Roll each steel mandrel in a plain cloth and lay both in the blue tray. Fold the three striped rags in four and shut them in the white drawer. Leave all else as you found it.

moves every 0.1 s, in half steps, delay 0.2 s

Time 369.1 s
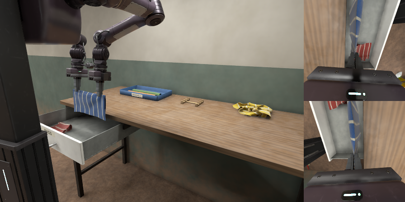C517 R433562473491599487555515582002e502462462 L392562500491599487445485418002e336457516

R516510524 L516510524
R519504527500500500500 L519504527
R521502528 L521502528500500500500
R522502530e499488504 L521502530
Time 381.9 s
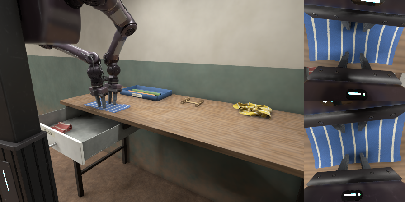C517 R437587522492599488417500556033e469471477 L425587504508599513583500444032e353487508

hold
hold
hold
R501504496500500500496 L498504499500500500495
L498506499
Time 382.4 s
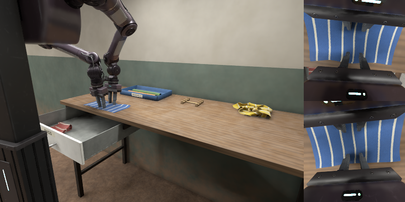C517 R437587522492599488417500556029e469471477 L425587504509599512583500444029e352487508

hold
hold
R501506496498500499495 L498504499502500501495
hold
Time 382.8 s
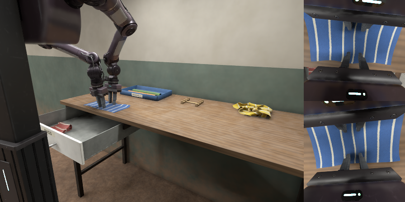C517 R437587522492599488417500556025e469471477 L425587504509599512583500444025e352487508

R501504496
hold
R501504496500500500495 L498506499500500500495
hold
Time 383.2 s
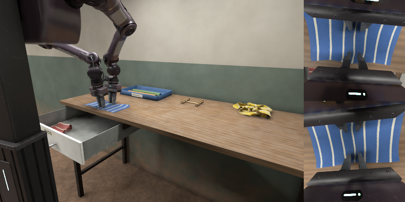C517 R437587522492599488417500556021e469472477 L425587504509599513583500444021e352487508

R502506494 L498504499
hold
R502504494500500500495 L498504499500500500495
hold
hold
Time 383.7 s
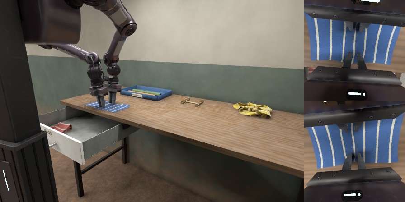C517 R437587522492599488417500556013e469471477 L425587504509599513583500444013e352487508

R501506496
R501506496500500500496 L498504499500500500497
L498506499500500500497
R502504494 L499504497499500502497
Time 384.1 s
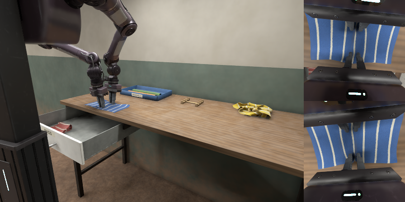C517 R437587522492599488417500556009e469471477 L425587505509599512583499444010e352487508

hold
R502506494498500499497
hold
R502504494 L499504497
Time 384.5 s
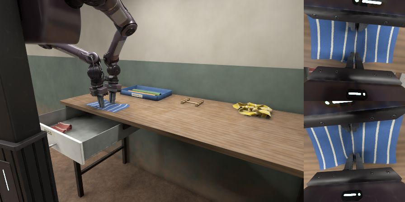C517 R437587522492599488417500556005e469471477 L425587505508599512583500444005e352487508

hold
L499504497500500500495
R501506496500500500490
hold
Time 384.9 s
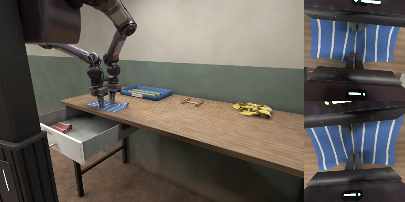C517 R437587522492599488417500556005e469471477 L425587505508599512583500444005e352487508

hold
R503504497
L499506497
R503506497
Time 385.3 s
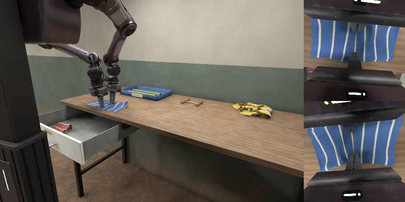C517 R436587522492599488417500556002e469472477 L425587505509599512583500444000e352487508

L499504497
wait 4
L501498498
L501496498
L501492498503498499500
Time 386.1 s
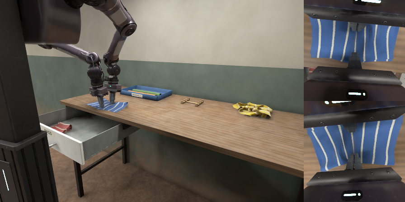C517 R436587522492599488417500556002e469472477 L425587505508599512583500444000e352487508

L501488498503498499510
L500488500500500500509
L500492500500500500519
hold
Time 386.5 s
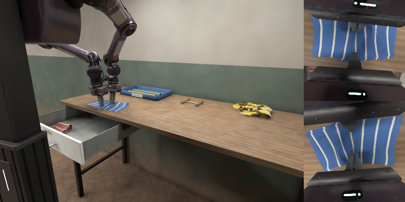C517 R436587522492599488417500556002e469472477 L425585505509599513583500444001e352486508

L501498498
hold
hold
hold
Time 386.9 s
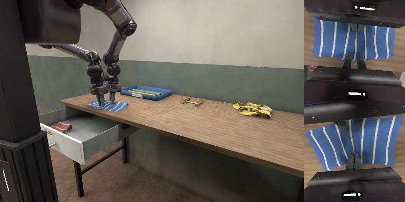C517 R436587522492599488417500556002e469472477 L425584505509599513583500444019e352486508

L500500500500500500510
hold
L501500498500500500510
hold
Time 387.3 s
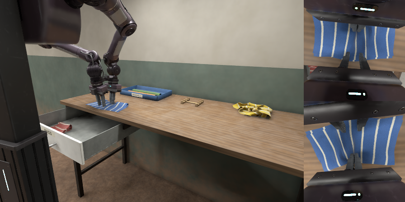C517 R436587522492599488417500556002e469472477 L425584505509599513583500444029e351486508

L501498498500500500505
hold
hold
hold
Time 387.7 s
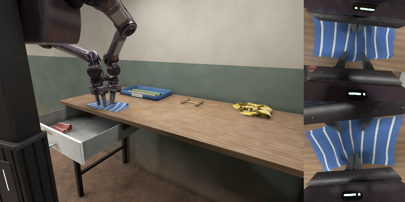C517 R436587522492599488417500556002e469472477 L425584505509599513583500444044e351486508

L501504498
L500508500
L500512500
L501512498500502500500
L501508498
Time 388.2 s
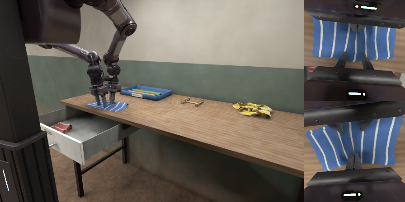C517 R436587522492599488417500556002e469472477 L425586505509599513583500444044e352487508

L500504500
L500506500
L501508498
L501506498
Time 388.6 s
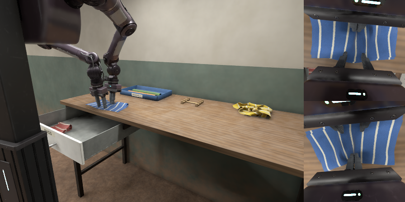C517 R436587522492599488417500556002e469472477 L425587505509599513583500444044e352487508

hold
hold
L501504498
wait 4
L501504498502500501496
hold
L501504498500500500500
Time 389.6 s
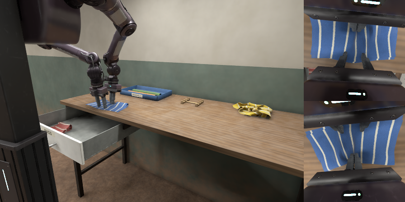C517 R436587522492599488417500556002e469472477 L425587505509599513583500444044e352487508

hold
hold
hold
L498506499500500500495
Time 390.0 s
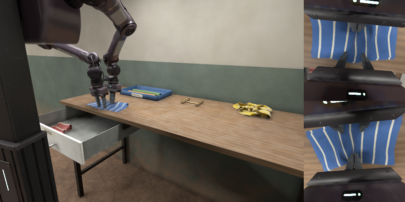C517 R436587522492599488417500556002e469472477 L426587505509599513583500444041e352487508

hold
hold
hold
L498504499499500502496
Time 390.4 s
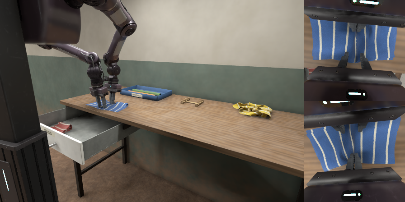C517 R436587522492599488417500556002e469472477 L426587505509599513583500444036e352487508

L498506499
hold
hold
L498506499502500501495
hold
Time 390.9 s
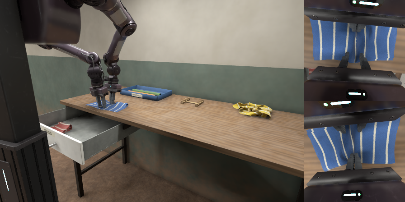C517 R436587522492599488417500556002e469472477 L426587505509599513582500443033e352487508

L499506497500500500500
hold
L499504497500500500496
hold
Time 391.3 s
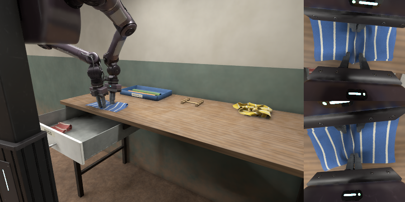C517 R436587522492599488417500556002e469472477 L426587505509599513582500443028e352487508

L498506499
hold
L498506499500500500495
hold
L499504497
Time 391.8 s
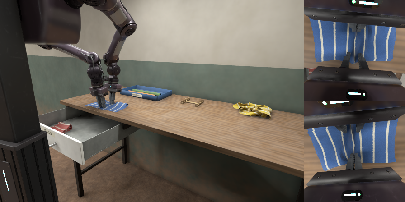C517 R436587522492599488417500556002e469472477 L426587505509599513582500443020e352487508

hold
L499506497500500500496
hold
hold
hold
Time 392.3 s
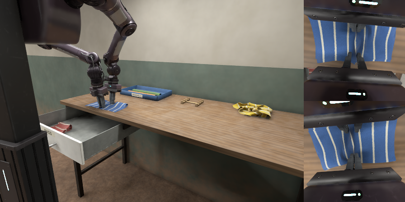C517 R436587522492599488417500556002e469472477 L426587505509599513582500443017e352487508

L499504497500500500495
hold
L499506497
hold
L499506497499500502496
L499506497499500502504
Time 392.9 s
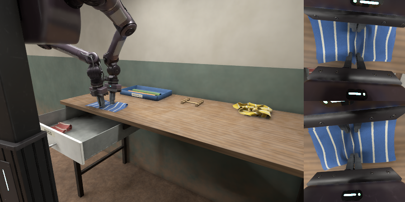C517 R436587522492599488417500556002e469472477 L425587505509599514582500443013e352487508

hold
hold
L499504497500500500504
hold
